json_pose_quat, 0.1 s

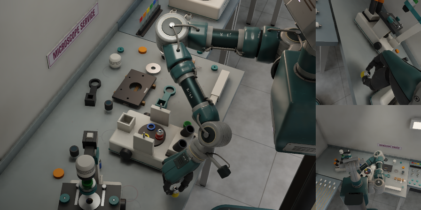R 347 139 51, -1 0 -100, 89 45 -1, 7, tips 16 31 124, 16 62 124, 7 44 64, -10 41 57, -22 41 52. Base. Camera 385 862 1186, 3 -68 -73, -99 -9 5
{"arm": {"position": [0.347, 0.139, 0.051], "rotation": [0.002, -0.525, -0.851, 0.003], "gripper": 0.007, "thumb": [0.016, 0.031, 0.124], "index": [0.016, 0.062, 0.124], "middle": [0.007, 0.044, 0.064], "ring": [-0.010, 0.041, 0.057], "little": [-0.022, 0.041, 0.052]}, "base": [0.000, 0.000, 0.000]}

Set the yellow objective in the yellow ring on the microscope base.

{"arm": {"position": [0.352, 0.128, 0.094], "rotation": [-0.002, -0.539, -0.842, 0.004], "gripper": 0.000, "thumb": [0.016, 0.044, 0.120], "index": [0.018, 0.049, 0.120], "middle": [0.007, 0.045, 0.063], "ring": [-0.011, 0.042, 0.056], "little": [-0.021, 0.041, 0.052]}}
